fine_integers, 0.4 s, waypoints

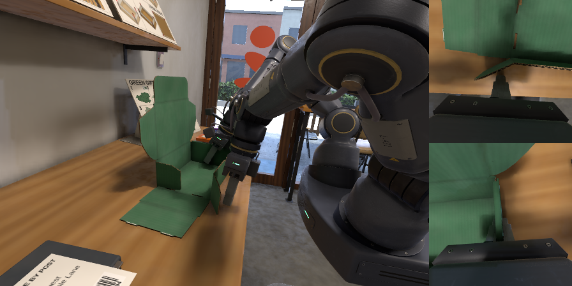R 490 -117 842, 45 -5 -89, -12 -99 0, 9. L 386 146 846, 16 9 -98, -11 -99 -10, 0. Base. Camera 355 634 1125, 15 -95 -28, -98 -18 9
48992,-11672,84171,30253,-1811,7170,910,38606,14641,84556,-30312,1843,-2335,0,0,0,0

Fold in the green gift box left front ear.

49143,-11726,83293,30175,-1720,7521,0,44570,17279,84308,-32203,1924,-3308,31,-6,2,-2
